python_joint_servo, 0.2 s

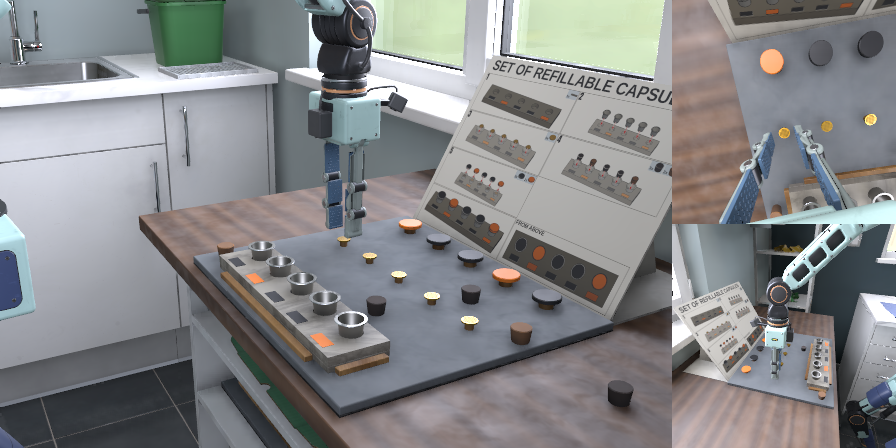R joints -3 44 4 92 -4 44 10, 571 60 56, 0 0 -100, -1 -100 0, 36. Torso joints 353. Camera -34 -797 424, 53 77 -34, 82 -57 0
arm.servo_j([-0.056, 0.772, 0.076, 1.598, -0.074, 0.774, 0.170])
arm.gripper.move(0.036)
torso.move(0.353)

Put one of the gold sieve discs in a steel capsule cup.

arm.servo_j([-0.057, 0.795, 0.074, 1.596, -0.075, 0.752, 0.169])
